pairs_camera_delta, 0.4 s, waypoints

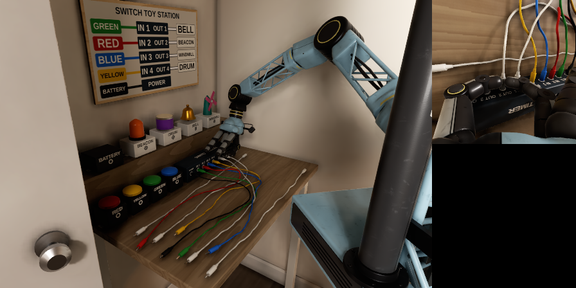R 50 54 1248, -21 98 6, -54 -7 -84, 3, tips 0 -16 159, 30 126 156, 0 11 161, -30 125 156. Base. Camera 528, 0 -94 -35

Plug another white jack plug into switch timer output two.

position x=-2 y=-1 z=+1 rotation rx=+0.2 ry=+0.0 rz=+0.2 grip=-3 thumb thumb_x=+0 thumb_y=+24 thumb_z=-18 index index_x=+0 index_y=+0 index_z=+0 middle middle_x=+0 middle_y=-36 middle_z=-31 ring ring_x=+0 ring_y=+1 ring_z=-1 | base forward=+0 left=+0 turn_left=+0.0
